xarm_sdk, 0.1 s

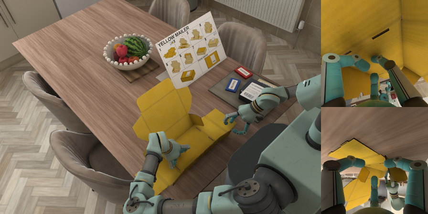R 399 -177 41, 41 53 -74, -50 81 30, 47, tips 0 -32 133, 27 16 132, -28 16 133. L 469 99 17, 2 -43 -90, 100 3 1, 11, tips 0 -2 145, 17 -10 109, -16 -10 108. Base. Camera -47 526 1127, 54 -38 -75, -66 -75 -9
right.set_servo_cartesian([399.3, -176.6, 40.6, 157.8, 36.7, -161.8])
right.set_gripper_position(283)
right.move_thumb(0.0, -31.6, 132.6)
right.move_index(27.3, 16.0, 132.3)
right.move_middle(-27.7, 15.6, 132.8)
left.set_servo_cartesian([468.8, 98.7, 16.8, 179.5, 25.4, 91.4])
left.set_gripper_position(63)
left.move_thumb(0.0, -1.7, 145.3)
left.move_index(16.7, -9.6, 108.5)
left.move_middle(-16.3, -9.6, 107.9)
base.move(0.0, 0.0, 0.0)

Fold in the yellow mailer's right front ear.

right.set_servo_cartesian([397.5, -148.5, 28.5, 158.5, 37.1, -167.0])
right.set_gripper_position(286)
right.move_thumb(0.0, -31.6, 132.5)
right.move_index(27.3, 16.1, 132.2)
right.move_middle(-27.8, 15.6, 132.8)
left.set_servo_cartesian([466.2, 98.6, -0.4, 179.9, 25.0, 91.5])
left.set_gripper_position(165)
left.move_thumb(0.0, 26.5, 156.2)
left.move_index(16.2, -10.0, 107.9)
left.move_middle(-16.3, -9.7, 107.8)
base.move(0.0, -0.1, 0.0)
